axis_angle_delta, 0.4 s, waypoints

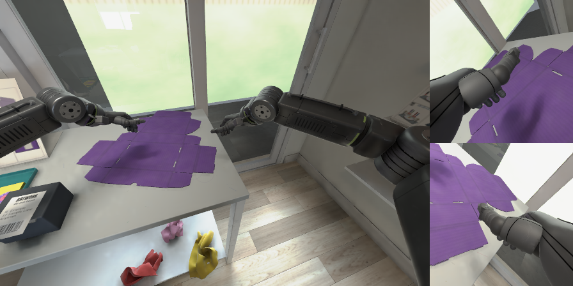R 590 -47 904, -3 16 -99, 86 50 5, 0, tips 71 57 71, 18 68 105, 3 68 105, -10 68 103, -23 70 92. L 585 295 920, 5 -14 -99, -97 24 -9, 0, tips 76 -64 56, 18 -68 105, 3 -68 105, -10 -68 102, -23 -70 92. Base. Head 0 40. Camera 139 1 1260, 76 0 -64, 0 -100 0

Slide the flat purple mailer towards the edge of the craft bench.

right position: 5.7 7.8 -4.9; rotation: 0.88 0.48 0.04 5.5; thumb: 0.4 0.5 -1.0; index: 0.0 0.0 0.0; middle: 0.0 0.0 0.0; ring: 0.0 0.0 0.0; little: 0.0 0.0 0.0
left position: 5.6 8.5 -3.5; rotation: -0.35 0.10 0.93 11.8; thumb: 0.0 0.0 0.1; index: 0.0 0.0 0.0; middle: 0.0 0.0 0.0; ring: 0.0 -0.1 0.1; little: 0.0 0.0 0.0
base: 0.0 -0.1 0.0
